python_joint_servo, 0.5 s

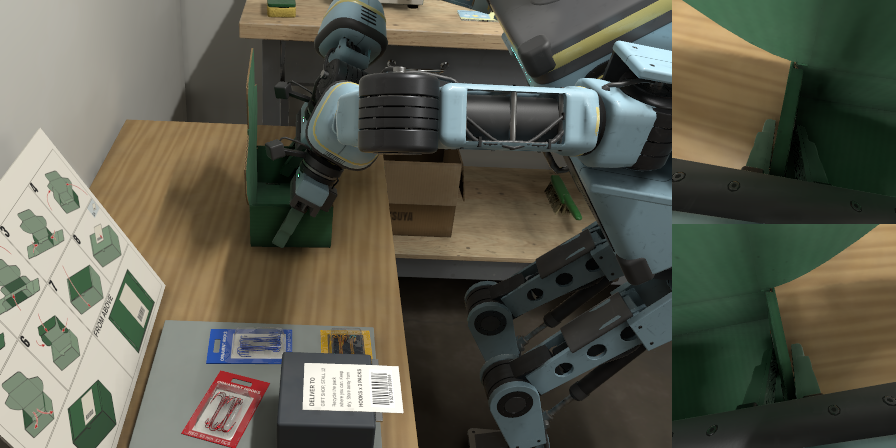R joints 137 20 -125 108 62 -68 94, 552 -117 762, 48 -15 -87, 3 -98 19, 19. L joints 132 17 -120 104 -118 72 -85, 551 99 744, 45 18 -87, 3 -98 -19, 21. Torso joints 307. Base. Camera 496 1166 1450, -3 -84 -54, -100 0 5
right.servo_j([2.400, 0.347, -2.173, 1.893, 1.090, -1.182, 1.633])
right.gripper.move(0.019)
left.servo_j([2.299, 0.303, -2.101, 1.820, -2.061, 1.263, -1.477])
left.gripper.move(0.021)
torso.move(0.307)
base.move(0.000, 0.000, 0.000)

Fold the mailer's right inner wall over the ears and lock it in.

right.servo_j([2.333, 0.309, -2.199, 1.826, 1.057, -1.181, 1.639])
right.gripper.move(0.018)
left.servo_j([2.282, 0.285, -2.124, 1.809, -2.106, 1.263, -1.457])
left.gripper.move(0.017)
torso.move(0.306)
